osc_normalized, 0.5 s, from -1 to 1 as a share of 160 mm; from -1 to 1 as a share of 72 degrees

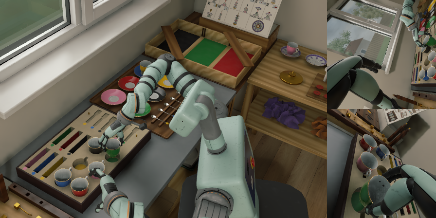R 522 -84 111, 0 0 -100, 84 55 0, 53, tips 12 7 105, 20 73 106, 5 72 105. L 471 311 329, 58 -26 -77, -31 81 -50, 81, tips 13 10 103, 18 -89 104, 3 -90 105. Camera 241 1026 1259, 7 -77 -64, -99 -15 7

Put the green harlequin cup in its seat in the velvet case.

[0.001, -0.014, -0.196, 0.000, 0.000, 0.000, 0.07, 0.000, 0.000, 0.000, 0.000, 0.000, 0.000, 0.000, 0.000, 0.000, -0.002, 0.000, 0.001, 0.000, 0.000, 0.000, -1.00, 0.000, 0.000, 0.000, 0.000, 0.000, 0.000, 0.000, 0.000, 0.000]
